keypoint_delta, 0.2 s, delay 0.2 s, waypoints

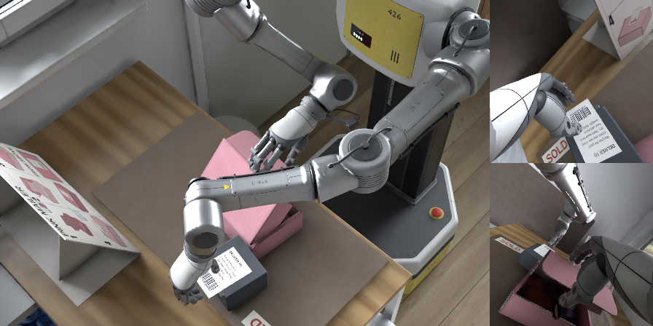R 17 1399 965, -34 90 -28, -71 -44 -56, 77, tips 11 5 134, 24 98 136, 6 100 136, -12 98 131. L -146 1475 734, 34 91 23, 76 -41 51, 45, tips 14 -20 134, 25 -82 136, 7 -81 136, -12 -82 131. Base. Camera 1591, -3 82 57, 100 4 0

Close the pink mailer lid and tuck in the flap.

R501475506516499514519522516t500504500i500495500m500496500r500497500 L500500500496502498502498503t500500500i500501500m500500500 B500499500
